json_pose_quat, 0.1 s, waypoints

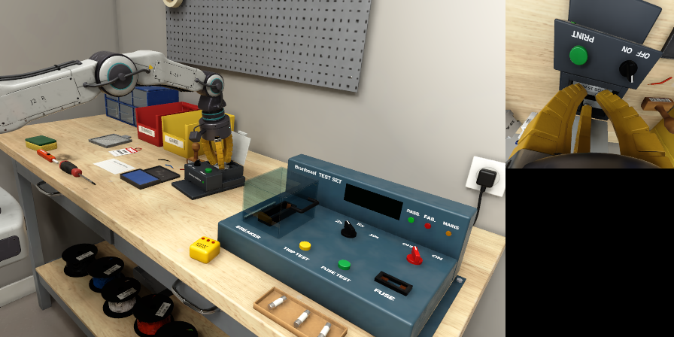R 694 -68 62, 19 -2 -98, -36 93 -9, 18. Camera -46 -825 463, 71 61 -36, 66 -75 5
{"arm": {"position": [0.694, -0.068, 0.062], "rotation": [0.093, -0.186, 0.978, -0.029], "gripper": 0.018}}

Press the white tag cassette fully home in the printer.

{"arm": {"position": [0.694, -0.067, 0.063], "gripper": 0.017}}
